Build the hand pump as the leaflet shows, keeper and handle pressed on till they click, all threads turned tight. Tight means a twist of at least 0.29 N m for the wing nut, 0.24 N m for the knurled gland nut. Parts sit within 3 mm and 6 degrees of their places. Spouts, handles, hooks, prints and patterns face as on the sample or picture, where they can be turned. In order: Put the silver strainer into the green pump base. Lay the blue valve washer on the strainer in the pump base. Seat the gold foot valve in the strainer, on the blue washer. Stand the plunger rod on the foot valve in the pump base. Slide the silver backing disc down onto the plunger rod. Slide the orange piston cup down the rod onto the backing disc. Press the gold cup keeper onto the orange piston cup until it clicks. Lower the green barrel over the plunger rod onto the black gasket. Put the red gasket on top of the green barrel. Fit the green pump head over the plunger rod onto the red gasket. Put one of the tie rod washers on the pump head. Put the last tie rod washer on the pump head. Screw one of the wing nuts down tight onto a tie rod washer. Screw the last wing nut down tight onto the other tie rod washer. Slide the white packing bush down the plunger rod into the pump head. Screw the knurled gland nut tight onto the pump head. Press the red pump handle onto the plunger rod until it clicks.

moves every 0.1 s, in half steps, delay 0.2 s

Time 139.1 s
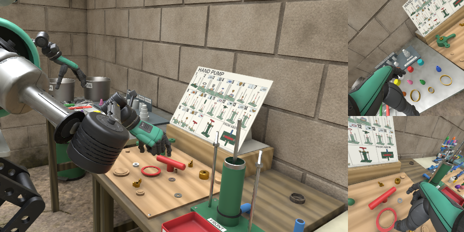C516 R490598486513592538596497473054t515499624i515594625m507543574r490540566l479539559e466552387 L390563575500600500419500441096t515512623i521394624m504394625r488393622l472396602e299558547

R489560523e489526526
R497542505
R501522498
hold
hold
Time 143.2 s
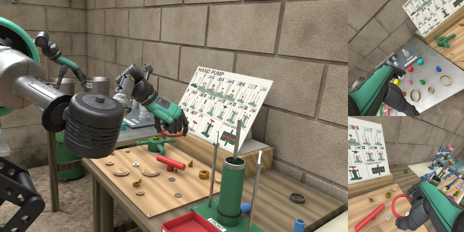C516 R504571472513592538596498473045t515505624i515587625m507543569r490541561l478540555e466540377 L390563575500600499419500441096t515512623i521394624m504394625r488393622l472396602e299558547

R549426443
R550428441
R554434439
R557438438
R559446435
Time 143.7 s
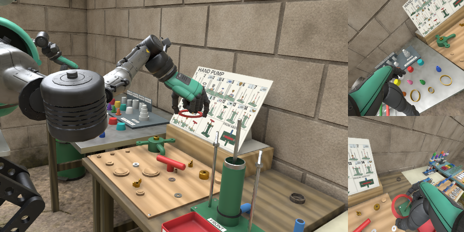C516 R517551456513592538596498473045t515505624i515586625m507543569r490541561l478540555e462528366 L390563575500600500419500441096t515512623i521394624m504394625r488393622l472396602e299558547

R562452432
R568464431
R570478432
R566498439
R555514449
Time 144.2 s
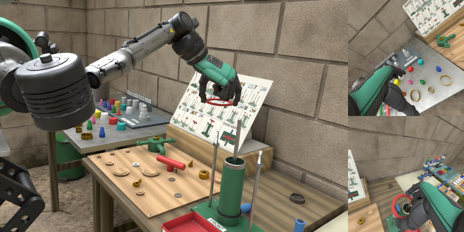C516 R535538438512592538596498473045t515505624i515587625m507543569r490541561l478540555e458522360 L390563575500600500419500441096t515512623i521394624m504394625r488393622l472396602e299558547

R534524469
R512528486
R502518497
R500506500
hold
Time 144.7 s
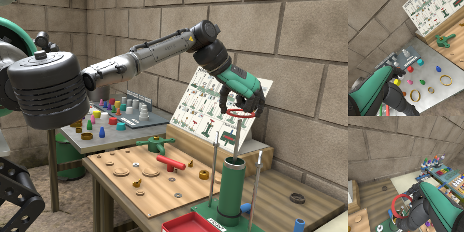C516 R545543429512592538596498473045t515505624i515587625m507543569r490541561l478540555e456521358 L390563575500600500419500441096t515512623i521394624m504394625r488393622l472396602e299558547

hold
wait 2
R499506502
R501512503
R502510501
R503506499
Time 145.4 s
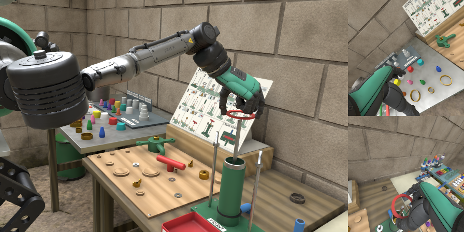C516 R545544429513592537596498473045t515505624i515587625m507543569r490541561l478540555e456521358 L390563575500600500419500441096t515512623i521394624m504394625r488393622l472396602e299558547

R501508498
R500514500
R500526500
R500540500
R500556500
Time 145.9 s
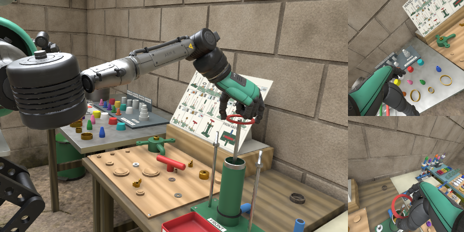C516 R545547429513592537596498473045t515505624i515587625m507543569r490541561l478540555e456521358 L390563575500600500419500441096t515512623i521394624m504394625r488393622l472396602e299558547

R500566500
R500572500
R498574499t499505500m500500499r500500499
R498570499
R500560500
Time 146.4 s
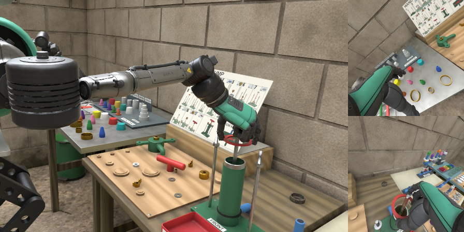C516 R545563429513592537596498473045t515505624i515587625m507543569r490541561l478540555e455521357 L390563575500600500419500441096t515512623i521394624m504394625r488393622l472396602e299558547

R500544500
R500528500
R498514499
hold
hold
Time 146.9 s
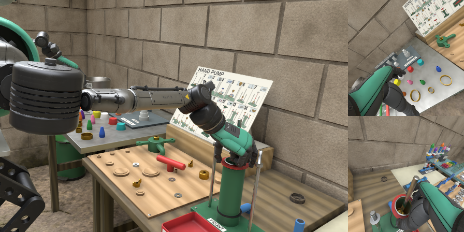C516 R545577429513592537596498473045t514505624i515586625m507543568r490541560l478540555e455524357 L390563575500600500419500441096t515512623i521394624m504394625r488393622l472396602e299558547

hold
Rt500503500i500497500
Rt500499500i500499500
Ri500501500
Rt500498500i500502500
Rt500498500i500503500
Rt500497500i500503500
Rt500496500i500505500m500500502r500500502l500500502
Rt500498500m500500504l501499503
Rm500500504r500500503
Rt501500500m500500503l501499502
R500490500m499500502r500500502l500500502
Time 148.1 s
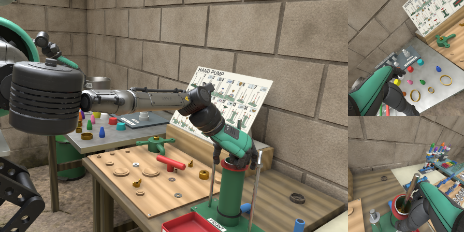C516 R545578429513592537596498473053t514500624i515593625m507543570r490541562l478540557e455524357 L390563575500600500419500441096t515512623i521394624m504394625r488393622l472396602e299558547

R497472498r500500502
R482456494500498500500m500500501
R459450488500494500500
R440446484500490500500e455450462
R429444479500484500500e441444461
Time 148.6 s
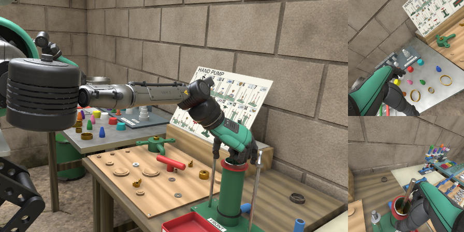C516 R543573428512592537596498473053t515500624i515594625m506543574r490541565l479539559e453521356 L390563575500600500419499441096t515512623i521394624m504394625r488393622l472396602e299558547

R427448486502482501500
R432462502501482503500
R446474513501484503500
R462486517502488501500
R479492513500492500500
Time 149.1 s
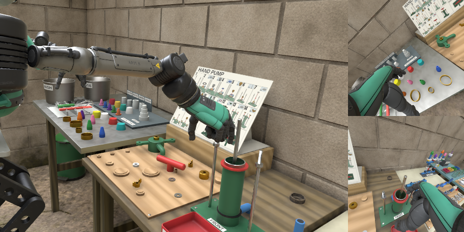C516 R525559426508592539599497486053t515500624i515594625m506543574r490541565l479539560e440507347 L390563575500600500419500441096t515512623i521394624m504394625r488393622l472396602e299558547

R492498507
hold
hold
hold
Ri501500501m500500501
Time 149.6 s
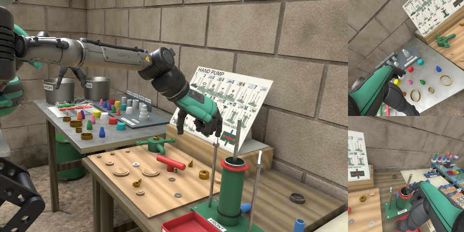C516 R520557428505592539600498493053t515500624i515594625m506543574r490541565l479539560e437505346 L390563575500600500419500441096t515512623i521394624m504394625r488393622l472396602e299558547

Rt500497501i503504501m499501512
Rt500493500i505508500m498509532
Rt500490499i507510499m499538546
Rt500491499i506507499m501559536
Rm502545516
Rm502528502
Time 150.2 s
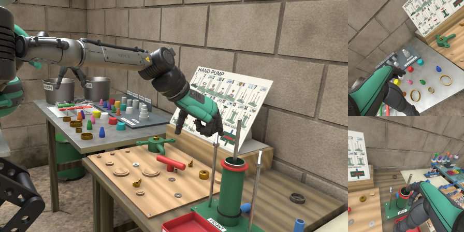C516 R520557428505592539600498493079t515491624i521604625m504566618r490541565l479539560e437505346 L390563575500600500419500441096t515512623i521394624m504394625r488393622l472396602e299558547

hold
hold
R496492519500496500500t500507502i500497501m500498500
R490486541500492500500t500509502i500491501m500491500
R483484562502488501500t500508501i500489500m500489499
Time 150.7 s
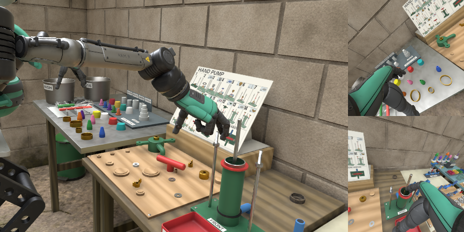C516 R520557428505592539600498493096t515488623i524604625m507606626r490541565l479539560e437505346 L390563575500600500419500441096t515512623i521394624m504394625r488393622l472396602e299558547

R474484577502484501500t500505500m500490499
R463488587502478501500t500503500m500495500
R458496592502474501500t500504500
R461506595503472499500i500498500m500498500l500500499
R467514597503470499500t500501500i500500501m500499500l501500500
